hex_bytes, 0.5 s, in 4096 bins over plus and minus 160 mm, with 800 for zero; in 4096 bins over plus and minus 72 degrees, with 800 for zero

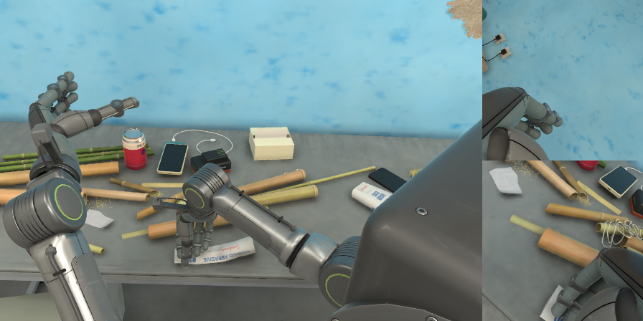R -90 809 762, -6 95 -30, -20 29 94, 17, tips 18 41 148, 25 76 151, 5 77 152, -15 75 146, -33 73 130. L -216 350 680, 50 -15 85, 86 0 -50, 114, tips 18 13 147, 25 -124 148, 5 -124 149, -15 -125 145, -33 -123 122. Camera 1641, 3 57 82, 100 -5 0

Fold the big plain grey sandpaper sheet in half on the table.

81779D7A881A7FA7F5E648008008008007A87E37FF7A27D98017D97F380080080080780E7FC800800800000800800800800800800800800800800800800800800800
